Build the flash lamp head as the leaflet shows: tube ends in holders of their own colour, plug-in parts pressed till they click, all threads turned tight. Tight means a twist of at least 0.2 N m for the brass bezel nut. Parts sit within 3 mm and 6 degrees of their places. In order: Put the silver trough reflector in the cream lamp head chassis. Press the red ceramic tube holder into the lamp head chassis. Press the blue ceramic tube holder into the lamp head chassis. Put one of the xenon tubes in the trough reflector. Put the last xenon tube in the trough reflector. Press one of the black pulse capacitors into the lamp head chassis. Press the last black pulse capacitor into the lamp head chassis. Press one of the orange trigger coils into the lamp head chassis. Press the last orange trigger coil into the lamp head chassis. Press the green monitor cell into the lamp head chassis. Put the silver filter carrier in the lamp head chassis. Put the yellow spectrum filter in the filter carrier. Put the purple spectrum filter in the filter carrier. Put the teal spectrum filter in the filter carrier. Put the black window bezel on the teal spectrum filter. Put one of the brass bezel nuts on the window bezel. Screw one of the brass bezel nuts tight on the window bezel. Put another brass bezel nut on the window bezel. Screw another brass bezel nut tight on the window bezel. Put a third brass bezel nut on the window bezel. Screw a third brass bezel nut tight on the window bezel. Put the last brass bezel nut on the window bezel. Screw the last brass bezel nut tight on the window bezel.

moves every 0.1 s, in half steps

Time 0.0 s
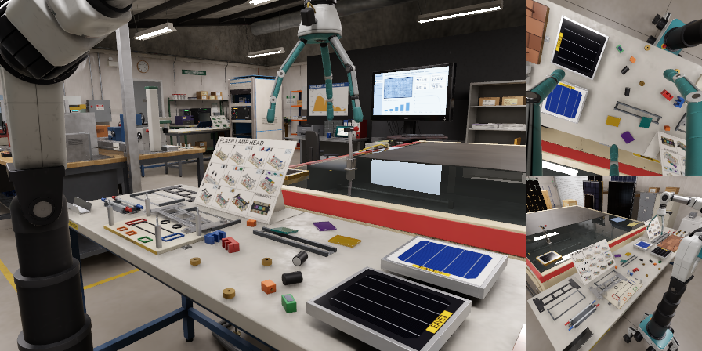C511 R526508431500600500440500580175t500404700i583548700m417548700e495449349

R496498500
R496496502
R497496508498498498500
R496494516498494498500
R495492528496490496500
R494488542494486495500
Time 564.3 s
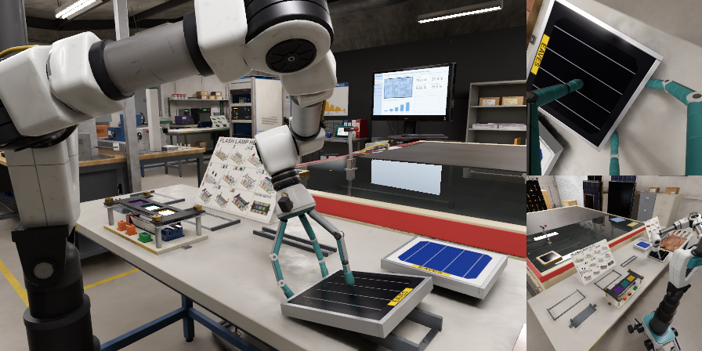C511 R527590415530591471434542562116t500436699i556532699m444533700e504479360

R509472491
R511472489i499498500
R511476489
R511484487
R511490489
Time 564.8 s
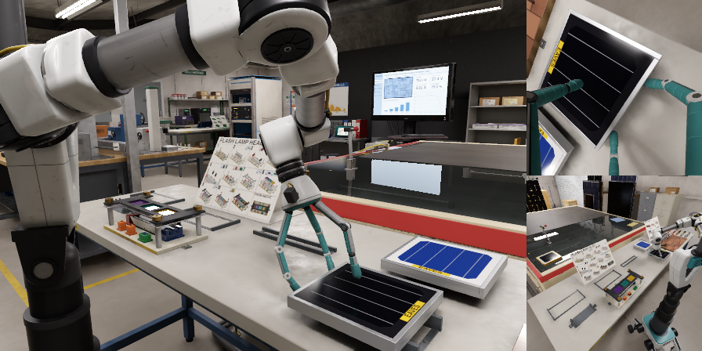C511 R529585413530591471434542562115t500436699i556531699m444532700e503477356

R511494489
R513496487
R518496482i500499500
R520498480
R522496478
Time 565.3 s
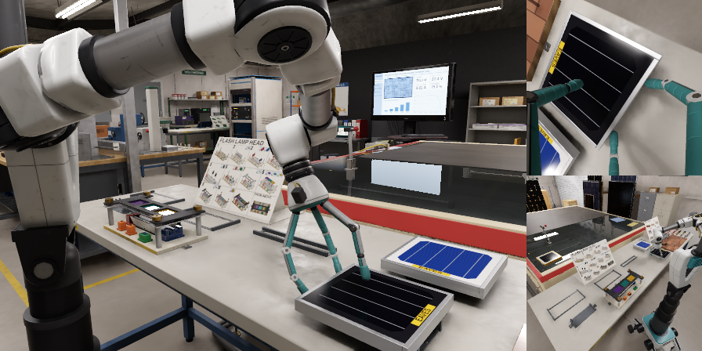C511 R532585410530591471434542562115t500436699i556531699m444532700e502477353

R520498480i500500501e495514471
R518498482m501500499e495520467
R514498485e497520474
R511498489i499500500
R507498493
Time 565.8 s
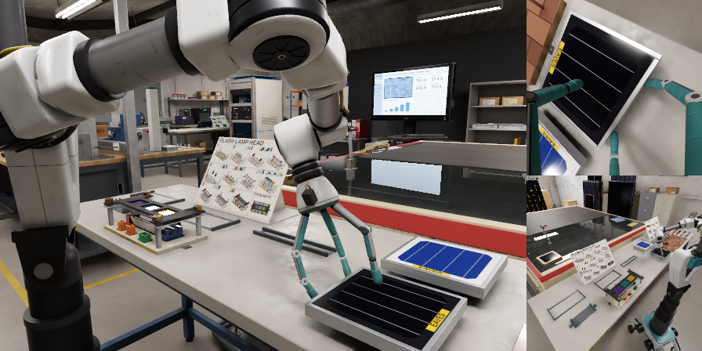C511 R536585406530591471434542562116t500436699i556532700m445532699e501479349

Rm500499501
Ri499499499
Rm500499501
Ri500499499
Ri500499500
R498496502
R493490505
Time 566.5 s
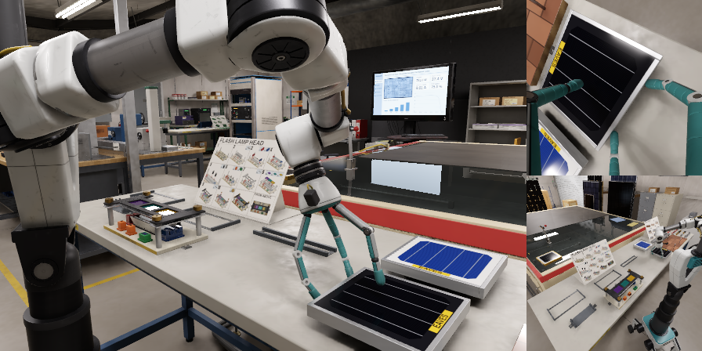C511 R537585406530591471434542562116t500436699i556532699m444532700e501480348

R487482511
R478466518502500502500
R469448525506500505500
R461426526511500511500
R457408526516500518500i500501500m500501500
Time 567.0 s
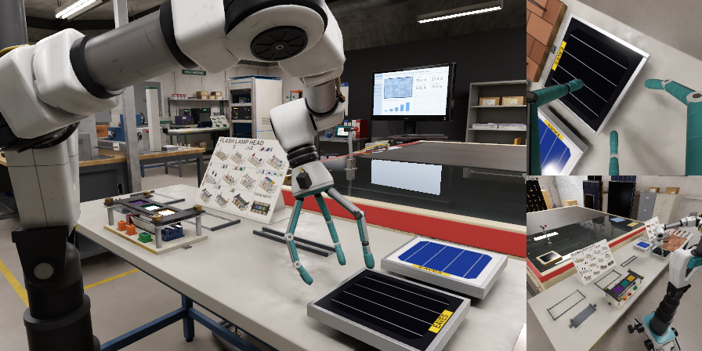C511 R532576410528593474433538564115t500436699i555532699m444532700e500477348

R455394526522500522500
R453388524526500525500
R453384524526500527500e469480447
R453384524526500527500e470482453
R455392524524500526500e474484459
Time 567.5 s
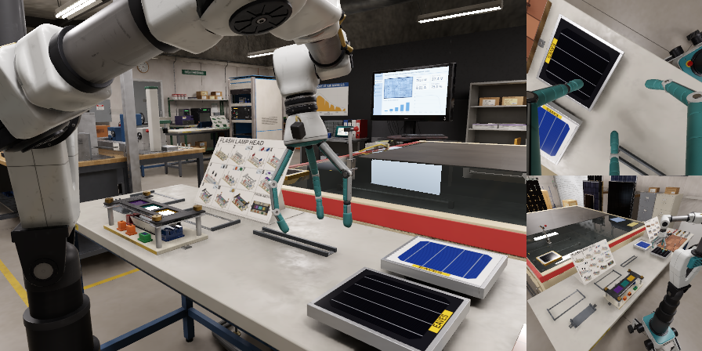C511 R522555415511599490428515568115t500436699i555532699m445532700e495472338

R460402522522500524500
R468426517516500518500
R477446512513500513500
R487470507
hold
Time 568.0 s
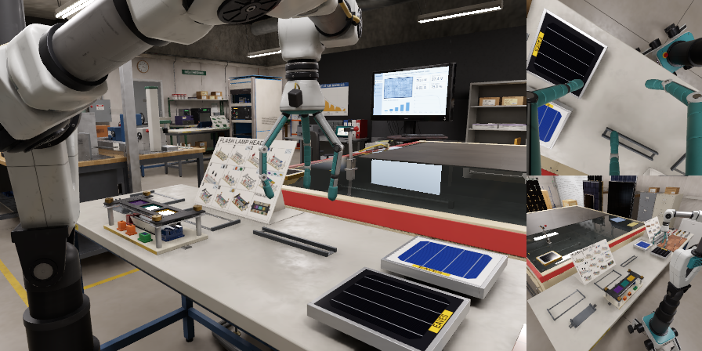C511 R517542418500600500428500569115t500436699i555532699m445532700e492470333

R496494504
hold
hold
hold
hold
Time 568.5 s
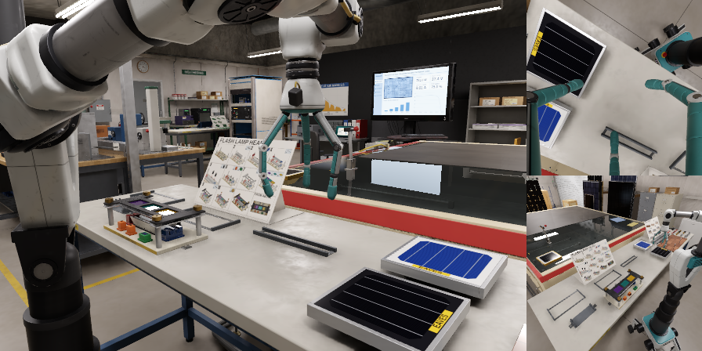C511 R517542419500600500428500569115t500436699i555532699m445532700e492470333

hold
hold
hold
hold
hold
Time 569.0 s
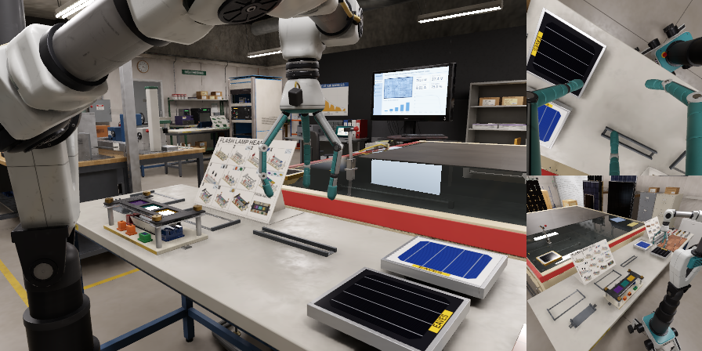C511 R517542419500600500428500569115t500436699i555532699m445532700e492470333

done
